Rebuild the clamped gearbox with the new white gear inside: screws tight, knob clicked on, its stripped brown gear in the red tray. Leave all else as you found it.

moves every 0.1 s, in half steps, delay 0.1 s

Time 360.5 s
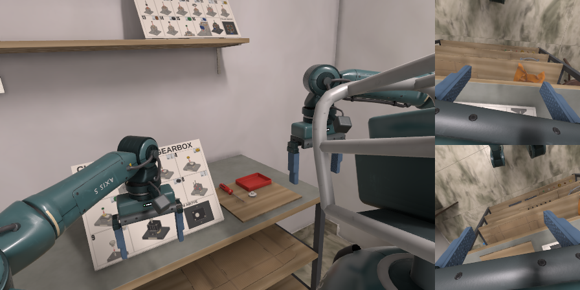C518 R554565388499600500407499462110e627527380 L461594368500600499408500462110e434551300

hold
R500498500 L500498500
R500490500e500490500 L500490500e500490500
R500478500e500478500 L500478500e500478500
R500468500e500466500 L500468500e500466500
R500460500e500460500 L500458500e500460500
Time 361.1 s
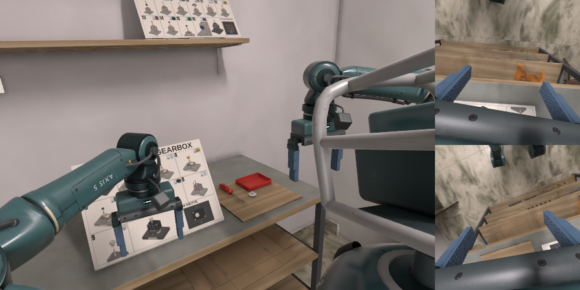C518 R554563388499600500407499462110e627525380 L461592368500600499408500462110e434549300

R500452500e498456500 L500450500e500456500
R500444500e498454498 L500446500e502452500
R500450500e498456498 L500452500e502454500
R500456500e500458500 L500456500e500458500
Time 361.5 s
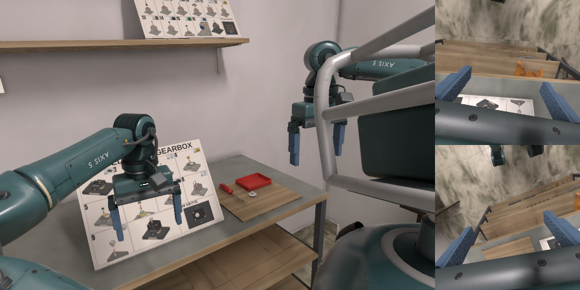C518 R554551388499600500407499462110e627514379 L461580368500600499407500462110e434537300

R500460500e500458500 L500458500e500460500
R500460500e500458500 L500460500e500458500
R500460500e500460500 L500460500e500460500
R500460500e500460502 L500460500e500460500
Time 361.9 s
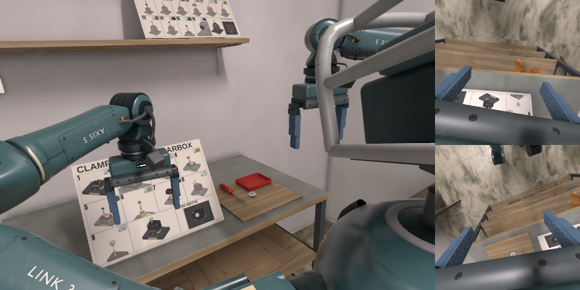C518 R554543388499600500407499462110e627505379 L461572368500600499408500462110e434529300

R500458500e500458500 L500458500e500458500
R500460500e500458500 L500460500e500458500
R500458500e500458500 L500458500e500458500
R500460500e500458502 L500460500e500460500
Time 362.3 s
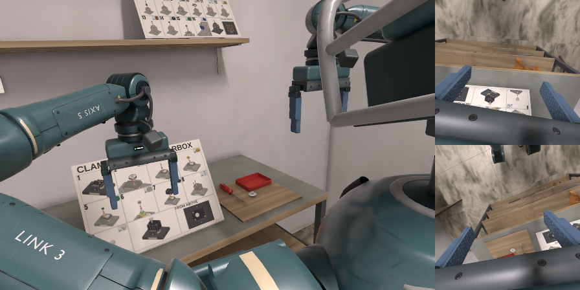C518 R554534388499600500407499462110e627496379 L461563368500600499408500462110e434520300

R500460500e500458500 L500460500e500458500
R500460500e500458500 L500458500e500458500
R500456500e500458500 L500456500e500458500
R500458500e500458500 L500460500e500458500
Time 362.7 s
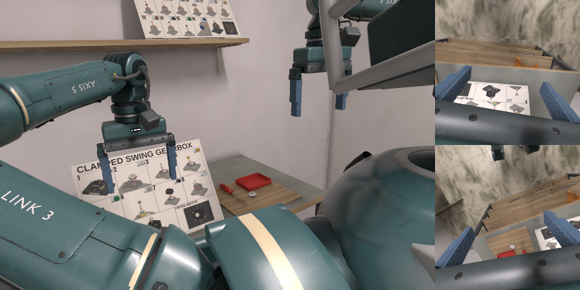C518 R554526388499600500407499462110e627489379 L461555368500600499407500462110e434513300

R500458500e500458500 L500458500e500458500
R500460500e500458500 L500460500e500460500
R500458500e500458500 L500458500e500458500
R500464500e500460502 L500464500e500460500
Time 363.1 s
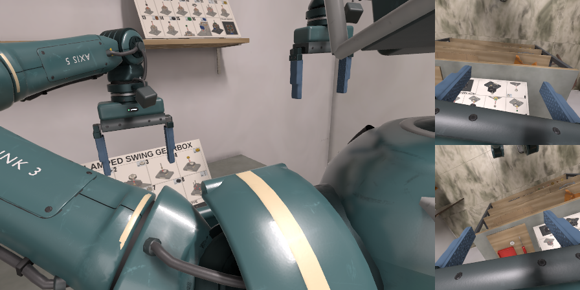C518 R554517388499600500407499462110e627480379 L461546368500600499407500462110e434505300

R500472500e502462502 L500470500e498462500
R500484500e502474502 L500482500e498476500
R500492500
hold
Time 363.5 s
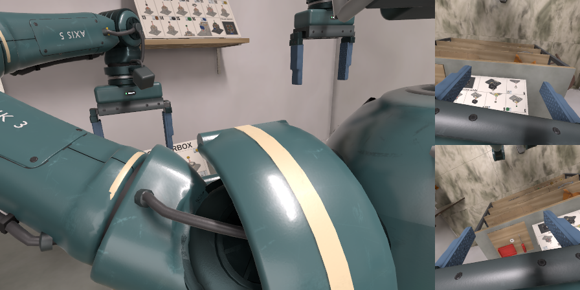C518 R554511388499600500407499462110e627473380 L461540368500600499408500462110e434497300

hold
hold
hold
R500500500 B505497496
B513491489
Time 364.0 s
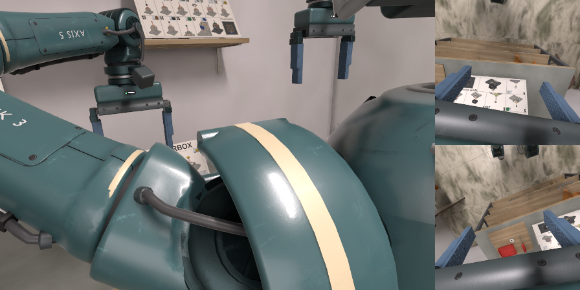C518 R554511388499600500407499462110e627473380 L461540368500600499408500462110e434497300

B523485480
B531479473
B539474467
B545469463
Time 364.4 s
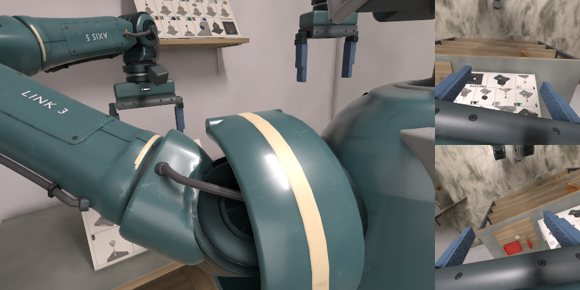C518 R562511401499600501405500468110e636473389 L468540387500600500405500468110e437497324

B549466458
B554463453
B555462452
B556461452
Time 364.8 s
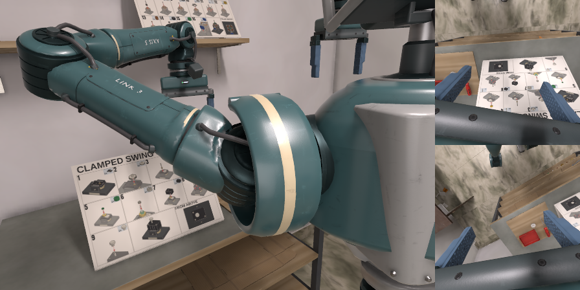C518 R581511425499600501402499481110e653473405 L486540423500600499402500480110e447497366

B556460452
B554462453
B550464456
B545469461
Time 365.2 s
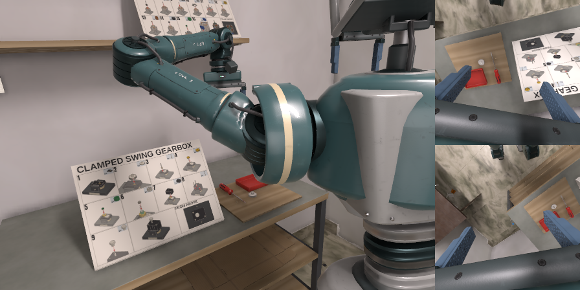C518 R605511449499600500400499495110e674473418 L511540460500600499400500494110e465497408

B539473466
B532478472
B525483479
B516490486
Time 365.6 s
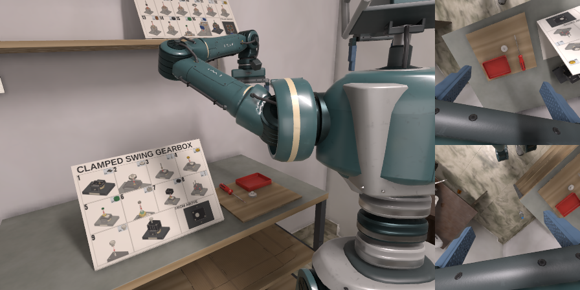C518 R623511462499600501400499504110e687473425 L530540482500600499400500504110e478497433

B507496494
hold
hold
hold
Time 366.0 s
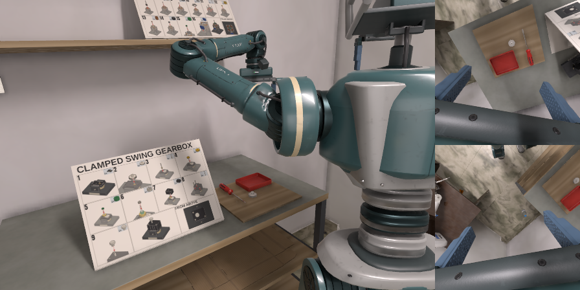C518 R626511464499600501400499506110e689473425 L534540486500600499400500505110e480497436

hold
hold
hold
hold
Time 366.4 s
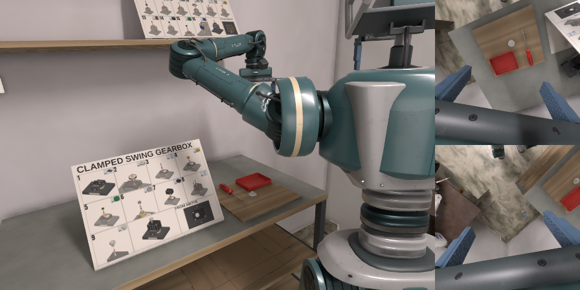C518 R626511464499600501400499506110e689473425 L534540486500600499400500505110e479497436

hold
R508520503500500500460 L481512509500484500464
R517542507 L459526521500464500500
R525566510 L434542533500444500500
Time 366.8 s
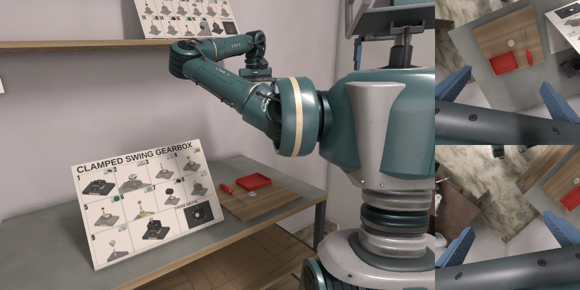C518 R627512464500600501400499506108e689473425 L533540487500600500400500501110e479498435

R531582514e534530506 L421550542500430500500
R535592516e536532505 L413554544500424500500
R537592515e535534508 L411554544500424500500
R537592513500498500500e533538510 L411554544500424502500
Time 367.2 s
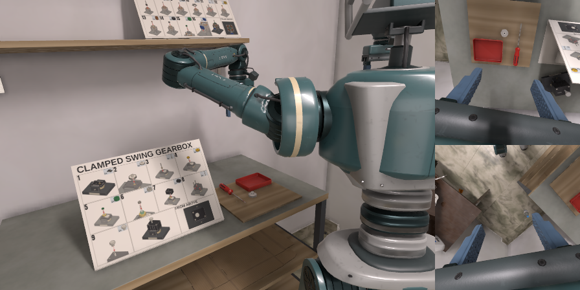C518 R634531468500600501400500506070e698481428 L515552495500600499414500450074e473505433

R535594514e531540510 L413554544502424502500e488534501
R535592516e527538510 L413554540502424500500e490532503
R535592516e525538512 L411556539502422500500e490534505
R535592514e525540512 L410556531500420502500e492534505
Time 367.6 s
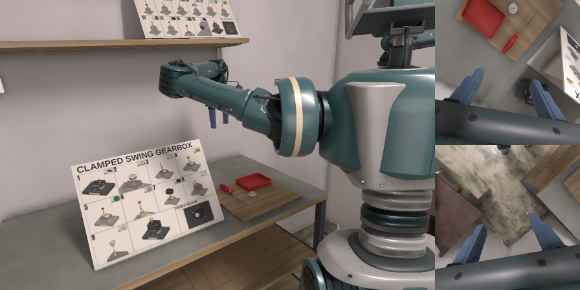C518 R642551472500600501400500505070e704490430 L496563504501600499455500411074e471512433

R535592516 L411556522500422502500
R535590516e527558514 L409556513502426500500
R535590514500500500500e527564514 L408558505502432500500
R535592514e527570512 L405560493500436500500e487534489
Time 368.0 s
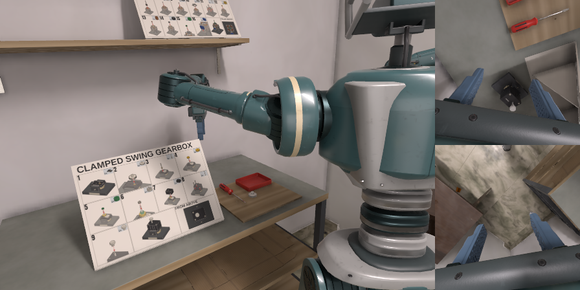C518 R649571475500600500400500505070e710501433 L476576508500600500509500400074e470518433

R535586514500498500500e519558511 L407558485500442502500
R529570512e514542505 L406558477502444502500
R519548509e510532503 L412556470502448500500
R510526505e504522504 L411558462500448500500
